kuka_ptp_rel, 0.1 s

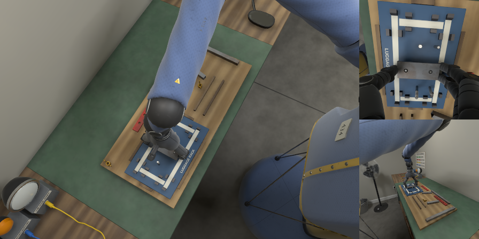R joints 116 10 -112 110 -65 18 -160, 645 98 48, 1 0 -100, 98 -19 1, 96, tips 0 -62 177, 15 57 178, -15 57 178. Torso joints 544. Base. Camera 470 321 992, 16 -33 -93, -95 -32 -5

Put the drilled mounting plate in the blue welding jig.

PTP_REL {A1 -0.13, A2 0.00, A3 -0.12, A4 -0.11, A5 0.06, A6 -0.12, A7 -0.12}
GRIP(81.1)
